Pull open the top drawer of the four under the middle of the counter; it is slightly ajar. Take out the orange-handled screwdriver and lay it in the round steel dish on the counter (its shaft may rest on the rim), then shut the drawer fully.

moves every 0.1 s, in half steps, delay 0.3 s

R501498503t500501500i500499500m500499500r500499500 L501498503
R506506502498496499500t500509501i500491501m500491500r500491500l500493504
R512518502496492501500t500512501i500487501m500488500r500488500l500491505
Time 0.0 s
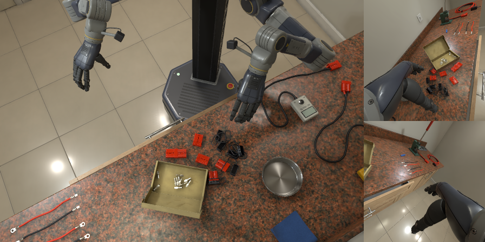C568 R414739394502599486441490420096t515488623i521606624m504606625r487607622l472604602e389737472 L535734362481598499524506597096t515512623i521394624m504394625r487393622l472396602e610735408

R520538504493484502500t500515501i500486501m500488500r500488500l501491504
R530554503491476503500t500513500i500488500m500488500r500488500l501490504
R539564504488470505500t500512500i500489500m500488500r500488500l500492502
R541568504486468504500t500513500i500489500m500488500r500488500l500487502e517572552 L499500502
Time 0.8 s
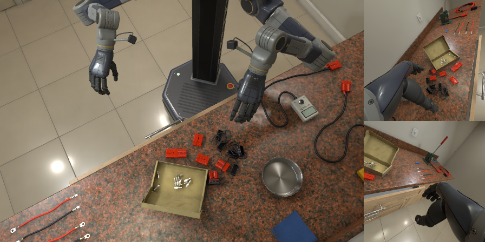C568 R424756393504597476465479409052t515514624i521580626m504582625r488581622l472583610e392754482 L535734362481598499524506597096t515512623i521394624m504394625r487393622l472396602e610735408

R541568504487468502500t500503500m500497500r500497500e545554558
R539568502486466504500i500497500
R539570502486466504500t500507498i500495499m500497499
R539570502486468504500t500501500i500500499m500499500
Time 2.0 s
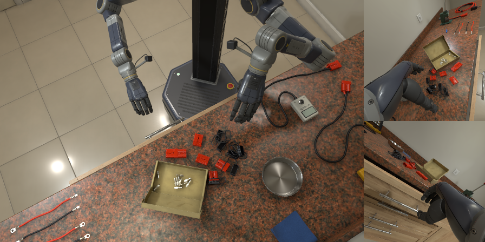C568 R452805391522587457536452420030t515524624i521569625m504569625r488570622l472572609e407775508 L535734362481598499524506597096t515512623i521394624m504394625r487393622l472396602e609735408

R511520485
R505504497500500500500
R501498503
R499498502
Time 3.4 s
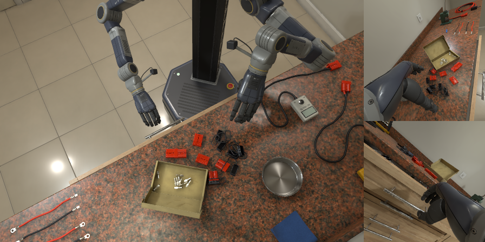C568 R458817384524587456541450424030t515524624i521569625m504569625r488570622l472572609e408778498 L535734362481598499524506597096t515512623i521394624m504394625r487393622l472396602e609735408

R515538478
R517548472
R514544475
R512534483t500504500i500496500m500496500r500496500l500496500
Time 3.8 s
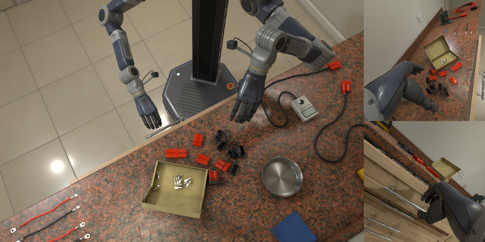C568 R460821381524587456541450424028t515525624i521568625m504569625r488569622l472571609e409779495 L535734362481598499524506597096t515512623i521394624m504394625r487393622l472396602e609735408

R509526486t500505500i500495500m500495500r500495500l500495500
R507522490t500505500i500495500m500495500r500495500l500495500
R503512497t500505500i500495500m500495500r500495500l500495500
R502504501t500504500i500495500m500495500r500495500l500495500
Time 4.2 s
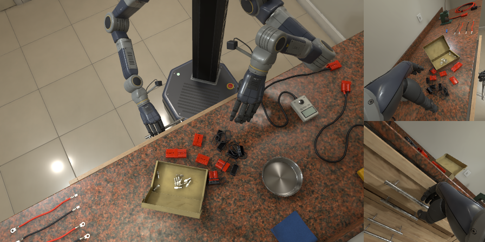C568 R463830376524587456541450424024t515527624i521566625m504567625r488567622l472569609e415784490 L535734362481598499524506597096t515512623i521394624m504394625r487393622l472396602e609735408

Rt500504500i500494500m500495500r500495500l500495500
R499498502t500505500i500494500m500495500r500495500l500495500
Rt500505500i500494500m500495500r500495500l500495500
Rt500505500i500494500m500495500r500494500l500495500
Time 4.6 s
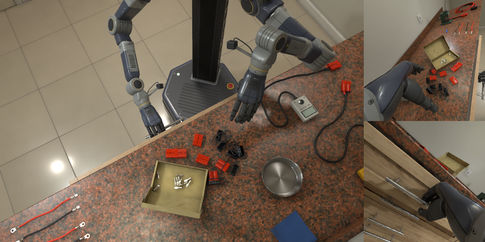C568 R464833374524587456541450424012t515533624i521560626m504560625r488560622l472562609e419786489 L535734362481598499524506597096t515512623i521394624m504394625r487393622l472396602e609735408

Rt500505500m500495500r500494500l501499500
Rt500505500i500497499m500496500
Rt500504498i500495498m500499499r500494500l501498499
R495498509t501515493i499489495m500497497
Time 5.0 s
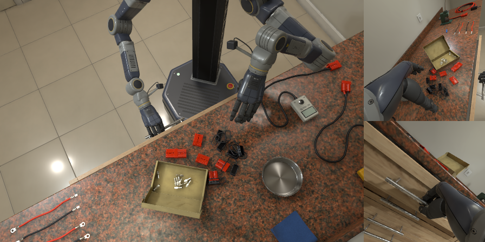C568 R464832374524587456541450424000t515539625i521553626m504554626r488554622l472558610e419786489 L535734362481598499524506597096t515512623i521394624m504394625r487393622l472396602e609735408

R490498520504498499500t503527486i498483493m500495496e486492510
R480498536507498498500t504530483i498480490m501493496r501494497e475484519
R471496554509500499500t504528485i497480491r502493496l501496499e470480535
R463494570513500498500t504526486i496479490e470478549
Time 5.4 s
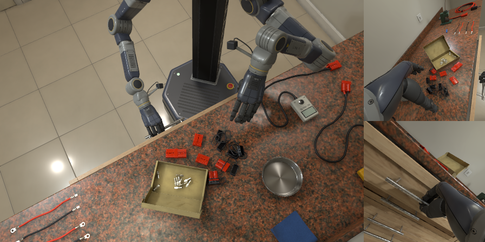C568 R463832375524587457542450424000t515543623i522552626m504551624r487549623l472559610e419786489 L536735362481598499524506597096t515512623i521394624m504394625r487393622l472396602e609735408

R454494580516500497500r501495498e468472557
R450494587518500497500t504527485r500496498e468464561
R446492592520500498500r500497498
R446492592520500498500
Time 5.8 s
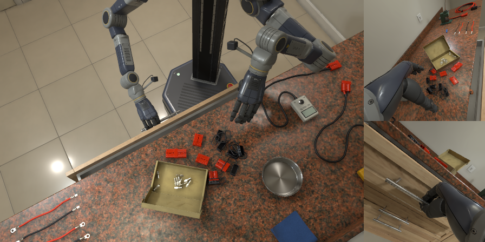C568 R459833384525590463542456421000t515545622i521553626m505549623r488548622l472559610e413782496 L536735362481598499524506597096t515512623i521394624m504394625r487393622l472396602e610735408

R446492592520500498500r501497499
R446490592518500497500r501498500
R444490593516500497500
R444490593514500496500e501462565
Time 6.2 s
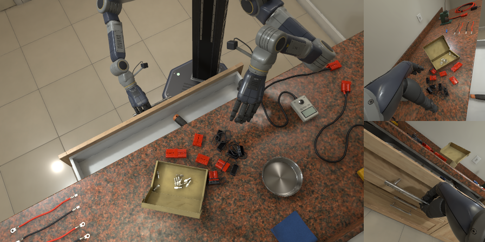C568 R447833405526594477543467416000t515545622i521553626m505549623r487547621l472558609e408775510 L535735362481598499524506597096t515512623i521394624m504394625r487393622l472396602e609735408

R444490593511500497500e495452561
R446490592509500497500e485436554
R447490588l499498500e485432548
R450490579505500497500e480428536
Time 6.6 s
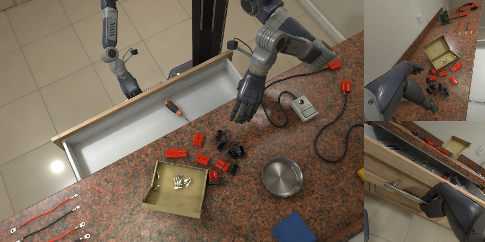C568 R437833425528595488543476413000t515545622i521553626m505549623r488547622l473557609e407768524 L535735362481598499524506597096t515512623i521394624m504394625r487393622l472396602e609735408

R458490568t505528484e477430520 L501498504
R465490552503502497500l498498500e478438510
R474490536e482454503
R483490520l497498500e487470500
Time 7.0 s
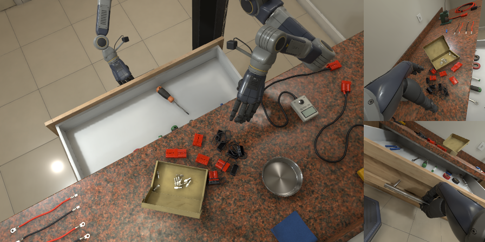C568 R427833443529595492544479412000t515545622i521553626m505549623r488546621l474557609e405755535 L535734362481598499524506597096t515512623i521394624m504394625r487393622l472396602e609735408

R489490509503502499500l496497499e492484498
hold
hold
Rt506529484l495498500
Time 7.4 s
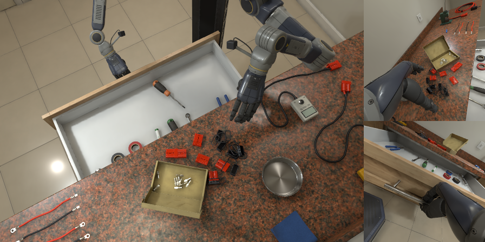C568 R423833449530595493544479412000t515545622i521553626m505549623r488546621l474556610e402746537 L535734362481598499524506597096t515512623i521394624m504394625r487393622l472396602e609735408

Rl494498500 L495500511t500492501i500508501m500508500r500509500l500506503
L482504524497504501500t500489501i500512501m500512500r500512500l500509505
Ri498480491l493497500 L466508542496506501500t500488501i500513501m500512500r500512500
Rt506529483 L449512562496508501500t500488500i500511500m500512500r500512500l501506503
L437514575495512503500t500488500i500511500m500512500r500512500l501509503e480504483
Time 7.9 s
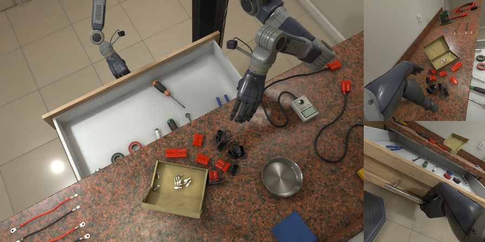C568 R424833450530595493544480413000t515545622i521553626m505549623r488546621l475556609e402746536 L535734363481598499524506597096t515510624i521397625m504396625r488395622l472397603e609735408

Rr500497498l492497500 L433516582495514503500t500488500i500510500m500512500r500512500l500510502e473498479
Rl491497500 L432522584495512503500t500496500i500501500m500501500r500505500l500508501e466498475
Rt507529483 L433530582495512503500t501485499i500506500m500503500r500505500l499505499e460500473
Rl491496499 L436540578495514503500t500497500i500504500m500504500l499497498e458508474
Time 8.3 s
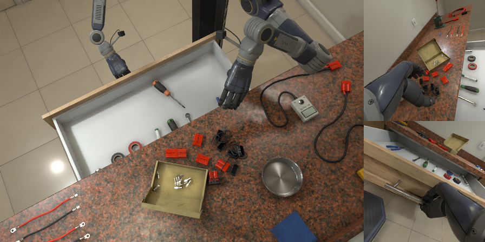C568 R424833449530595493544480413000t515545622i522553626m505548623r488546621l475556610e402746536 L527737372480598497529509595070t515496624i521412626m504410625r488410622l472406607e606737406

Rt507530483i498481491l490496499 L437548575495514503500t500498500e451512474
L440556571495514503500t500495499i500504499l500501499e448514478
Rl489497500 L443562570495514503500t499501500i500501500
L448568567494512505500i500499500l500503500
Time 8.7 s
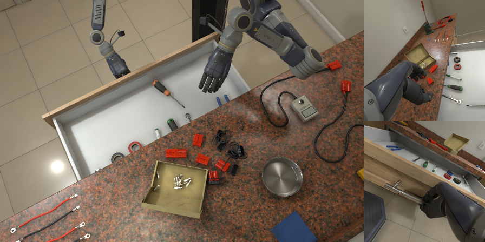C568 R424833449530595493545480413000t515544623i522552626m505548623r488545620l475555610e402745536 L510744392477597495539514591047t516481624i521421626m504418625r488420622l473418610e598737400

Rt508530483l489497499 L449572562492512504500
Rl489496499 L452576558493514502500t500502500i500499500e446530492
L455578557495514503500e449530497
Rl488497499 L456580555495512503500e448536500
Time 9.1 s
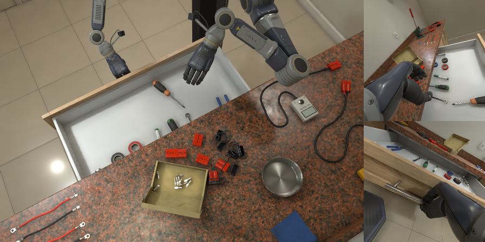C568 R424833450530595493545480413000t515544623i520552626m505548623r488545620l474555611e402745536 L497758406475596493547519586046t515483624i521422625m504421625r488421622l473419609e586741395

Rl488496499 L456582553495512503500e446540506
Rl487496499 L457584551495512503500e449540509
Ri499481492l487497499 L457586550495512503500e450540512
Rl487496499 L458588546495512503500e455540517
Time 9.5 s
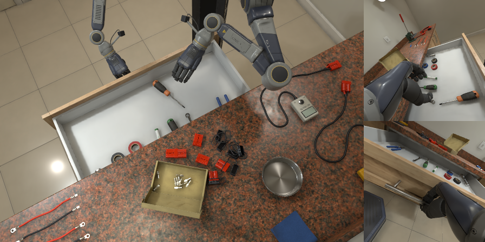C568 R424833450530595493545480413000t515544623i520552626m505548623r488545620l474555611e402745536 L486775419472596492555523580048t515484624i521421625m504421625r488421622l472419609e573748394

Rl486497499 L460590542495510503500e456540520
Ri496482491l484497499 L463588532495508503500e462534520
L467588519e475532519
Ri495483492 L475576507499502502500e486524517
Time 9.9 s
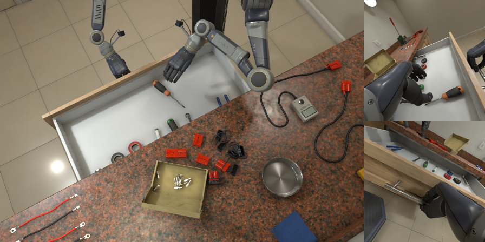C568 R424833450530595493545480413000t515544623i523553626m505548623r488545620l475555610e402745536 L476794429470595491562527574048t515484624i521421625m504421625r488421622l472419609e562757397

Ri495485493 L485554500
L494530498
Rt507531482i492486494 L498512499500500500500
hold
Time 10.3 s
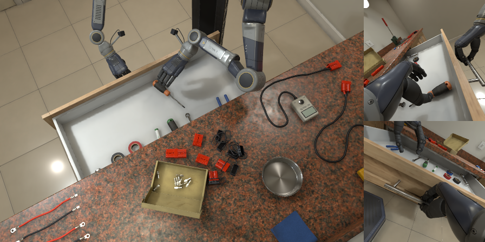C568 R423833449530595493544480413000t516544623i526551625m505548622r488545620l475555611e402745536 L469813434468594490564529571048t515485624i521421625m504421625r488421622l472419609e556764401

hold
Rt509530482i498481492
hold
hold
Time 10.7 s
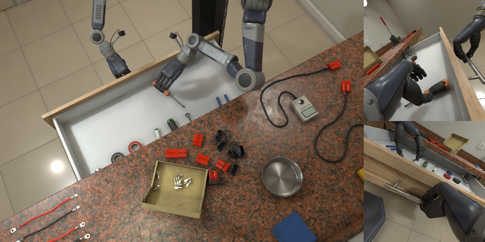C568 R424833450530595493544480413000t515545622i522553626m505548622r487545620l474556611e402745537 L468818433468594490564529571048t515485624i521422625m504421625r488421622l472419609e556766402

Ri500480491 L504498501
hold
Rl484496498
Ri499481492
Ri499482492l483497499
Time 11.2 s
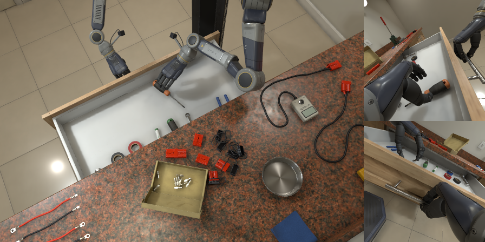C568 R424833450530595493544480413000t515545622i520553626m505548622r487545620l473556611e402745537 L468818433468594490564529571048t515485624i521421625m504421625r488421622l472419609e556766402

Rl483498499 L499500502
Ri499481491 L496514501
Rr501497499l483497499 L492532500
Ri499481492l482498499 L487546496500502500500e489510507
Ri498483493 L482552497e487512508
Rl481497498 L484548497e488514511
Ri498482492l480497498 L490538497e492512512
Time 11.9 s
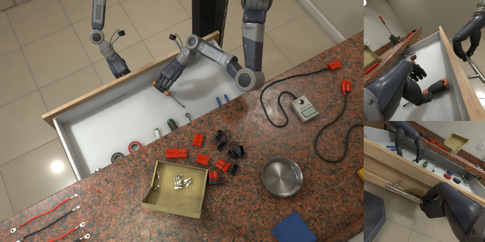C568 R424833450530595493544480413000t516545622i522553626m505548622r487546621l474556610e402745537 L467821433468594490564529571048t515485624i521421625m504421625r488421622l472419609e555767403

Ri501479491r501496498l481497498 L492530498e493510508
Rl480498499 L494526498t500496500i500504500m500504500r500504500l500505500
Ri500480491 L496516499t500488500i500512500m500512500r500512500l500512500
Ri498481492 L499518497i500512500m500512500r500512500l500512500
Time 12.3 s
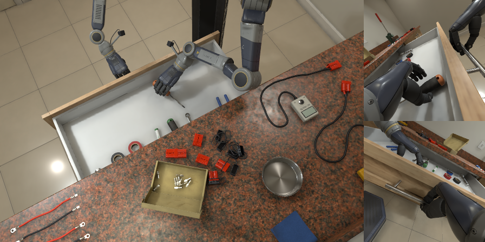C568 R424833450530595493544480413000t515545622i518554626m505548622r488546621l474557610e402745537 L463831432468594490565529570048t515485624i521421625m504421625r488421622l472419609e553770405

Rl479498498 Lt501490501i500513500m500512500r500512500l500512500
Ri497482493l478498498 Lt500505501i500501500m500506500r500505500l500505500
Ri496483493 Lt501492498i500508498m500503498r500504500l500503500
Lt502478493i499514495m500506496
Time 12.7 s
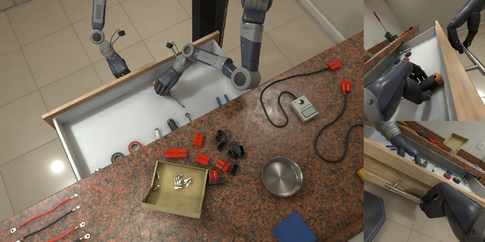C568 R423833450530595493544480412000t516545622i522553626m505547622r488546621l474557611e402746536 L462834432469595491565528570029t515475624i521431626m504431626r488431622l472429609e552771406

Lt504468488i499519493m500508496
Lr500506498
Lt503469488i500521493m501510496l500502500
Rt509530482i490483492r501496498
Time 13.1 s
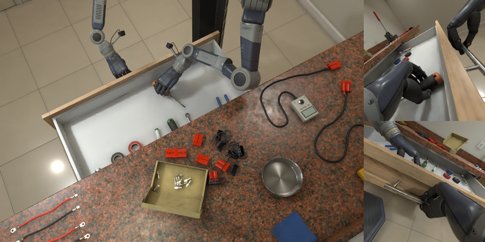C568 R423833450530595493543480412000t517545622i530553626m505547622r488545621l476557610e402746537 L462834432469594491565529570026t515474623i521433626m504434625r487436622l472435609e552771406

hold
hold
hold
L501508498
Ri491482492 L501494498
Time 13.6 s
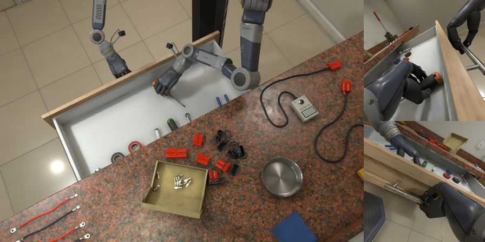C568 R423833450529595493543480412000t517545622i529552626m505547622r488545620l476557610e402746537 L462834432468594491565529570025t516473623i522432625m505434625r487437622l472437609e552771406

L501474498
L501442496t502472490i498519494m500509497e500480485
Rr501495497l478498498 L505418491500498500500t501478494i499515496m500507498r501504499e503468478
Rt510530483 L513408479499494497500t501477493i499516495e510464476
Rl479498498 L521404467497490497500t501473491i500518495m500508498e515462473
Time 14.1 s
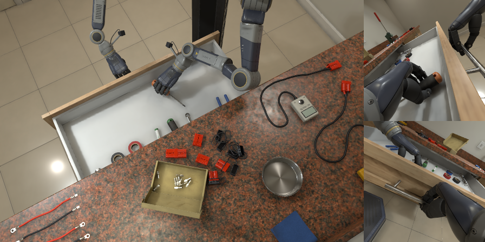C568 R423833450530595493544480412000t516545622i522554626m505547622r488546621l474558610e402745537 L462830432469594490565529570025t516474623i522433625m505434625r487438622l472437609e552770405

L525406460497490497500t502468488i499519494m500508497r500504499e519458472
L527408454497488495500t502467487e520458475
Rl479499499 L531410449497488495500e526456477
L536414446497488495500r501505498e532456479
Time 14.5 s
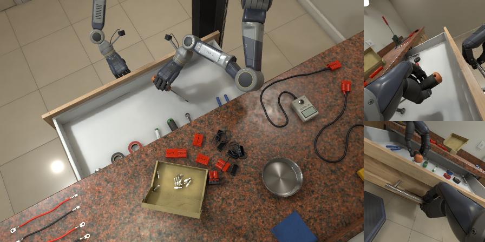C568 R423833450530595493544480412000t516546622i522554626m505547622r488546620l474557610e402745537 L465810426470595488562529573025t516475624i521433626m504435625r488438622l472437609e554763400

L543424442497486495500e541458481
L551436438497486495500e552458487
L561452433497486495500e571464495
L570466430498486493500e583468503
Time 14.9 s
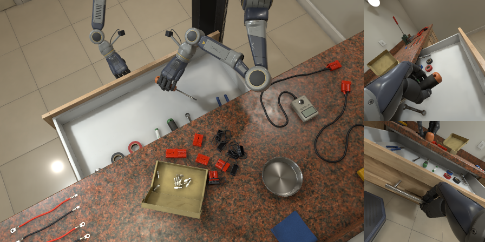C568 R423833450530595493544480412000t516546622i522554626m505547622r488546620l474558610e402745537 L472791414475595484556528578025t516474624i521433626m504435625r488438622l472437609e560753395

L576480430497486495500e593470512
L578488430497488495500e598472522
L578494430497488495500t501468488r500504499e595474530
L578496430497488495500e589474536
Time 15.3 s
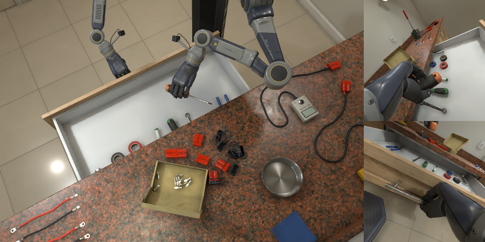C568 R424833450530595493544480412000t516546622i522554626m505547622r488546620l474558610e402745537 L486782399481596480548527583025t516474624i521433626m504435625r488439622l472437609e575745393

L578496430497488495500e581478542
L579494428497486495500e575474542
L579494428497486495500e564476543
L578496430497488495500e558472543
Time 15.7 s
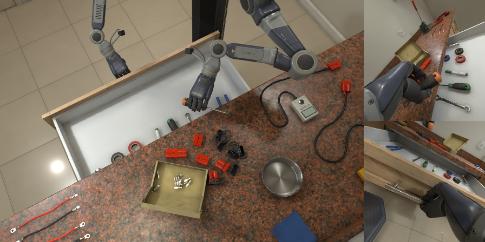C568 R424833450530595493544480412000t516545622i522554626m505547622r488546620l474558610e402745537 L503781383487596477542527587025t516474624i521433626m504435625r487438622l472437609e596739400

L578496430497488495500e550472541
L578496430497486495500t500469488r501505498e542480538
L578494430497486495500e532482533
L578494432497488495500e526480529
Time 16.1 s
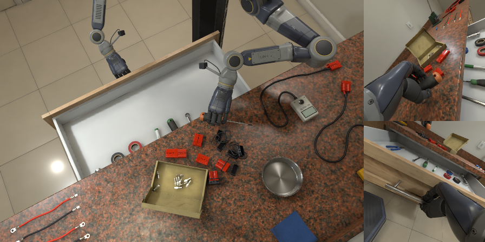C568 R424833450530595493544480412000t516545622i522554626m505547622r488546620l474558610e402745537 L521780367492596474534527590025t516474624i521433626m504435625r487438622l472437609e611734409

L578496430495488494500e523484526
L578496430495488494500e517482520
L578496430497488495500e512482514
L576494430497488495500e508486509
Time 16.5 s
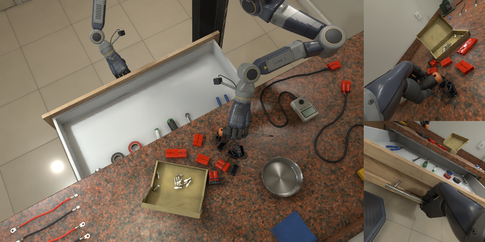C568 R424833450530595493544480412000t516545622i522554626m505547622r488546620l474558610e402745537 L538779351499596472526527593025t515474624i521433626m504435625r488438622l472437609e619729417

L576494430497488495500e503486503
Rt510529482i498481492r502494497l479498498 L578494432497488495500e500488500
L578494432497488497500e497492495
L576496431497490497500e496494492
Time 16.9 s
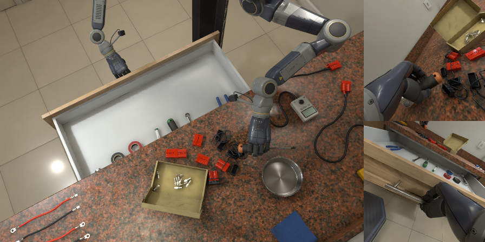C568 R424833450530595493544480412000t516545622i522554626m505547622r488546620l474558610e402745537 L555779335505596471519528594025t515474624i521433626m504435625r488438622l472437609e622726420

Rr500496498l479499499 L570496436497494497500e492490491
Ri501480492r500497498 L561496446
Rr500496498 L546498460
Rt510529483r501495497 L531498474
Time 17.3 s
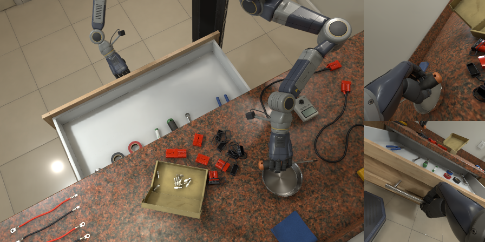C568 R424833450530595493544480412000t516546622i518555626m505547622r489546620l474557610e402745537 L570778321509595470512529595025t515474624i521433626m504435625r488438622l472437609e621723420

Ri495481492r501496498 L514496490
hold
hold
hold
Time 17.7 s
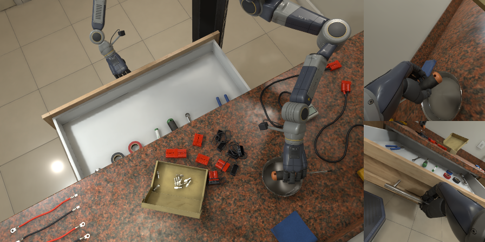C568 R423833450530595493544480412000t517545622i526554626m505546622r488545620l476557610e402745537 L582778311510595470512529595025t515474624i521433626m504435625r488438622l472437609e620722418

R494490498r500498499
L499498504
L498498506
hold
Rr500497498
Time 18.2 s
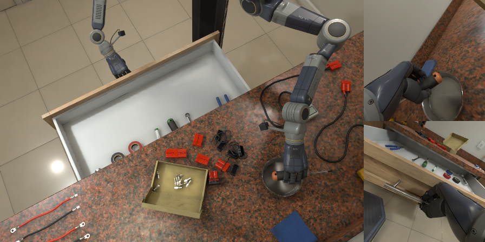C568 R423833450529595493543480412000t518545622i526554626m505546622r489545620l476557610e402745537 L581778311510595469512529595025t515474624i521433626m504435625r488438622l472437609e620722418

hold
L499502502t499468488
L499514504
Rt509530482i493480491r501496498 L498526506502500501500
L500540506
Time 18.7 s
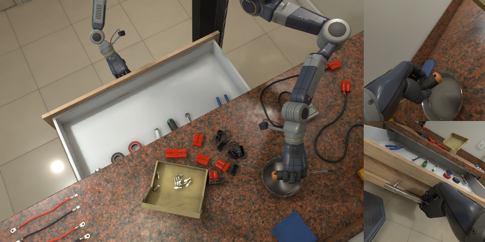C568 R423833450529595493543480412000t518545622i526554626m505546622r488545619l476557610e402745537 L581778311510595469512529595025t515474624i521433626m504435625r488438622l472437609e620722418

Rt510530481r500500501 L500548506e498528499
L498544506e497524497
L498532506
Rt510530482i496481492r500498499 L499522504
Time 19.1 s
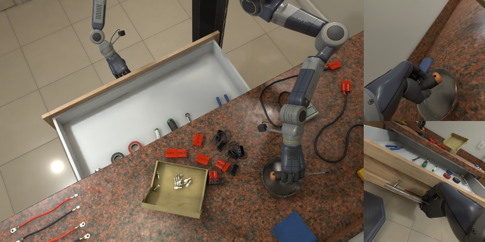C568 R423833450530595493544480412000t517545622i524554626m505546622r488545619l475558610e402745537 L581786312510595470512529595025t514474624i521433626m504434625r488438622l472437609e620726418

L501516503500498500500t500476492i500514496m500506498r500504499
L499510502t500492498i500505499m500502499r500501499
Lt500501500i500499500m500499500r500499500l500499500
Lt500503500i500498500m500499500r500499500l500497500
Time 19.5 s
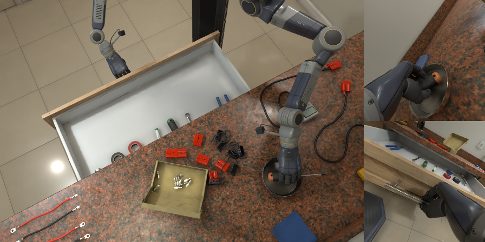C568 R423833450530595493544480412000t517546622i522554627m505546622r488547621l475558610e402746537 L581792313510595470511529595025t514474624i521433626m504434625r488437622l472437609e620731418

Lt500504500i500498500m500498500r500498500l500496500
Lt500504500i500497500m500496500r501496500l500495500
Lt501510501i500492500m500490500r501487499l500487500
Lt501511501i500494500m500492500r500490499l500487500
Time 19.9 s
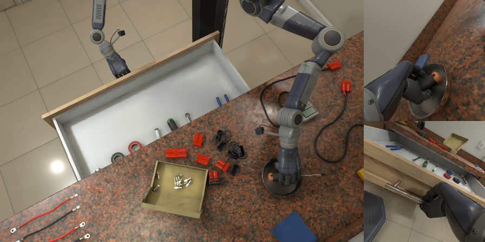C568 R423833450530595493544480412000t517546622i522555627m505546622r488547621l475558610e402746537 L581793313510595470511529595030t514476623i521430626m504432625r487435622l472435609e619732418

Lt502512502r499492499
Lt502511501m500499500
Rt509529482i498480491r501497499 Lt502510501r500499500
Lt502510501
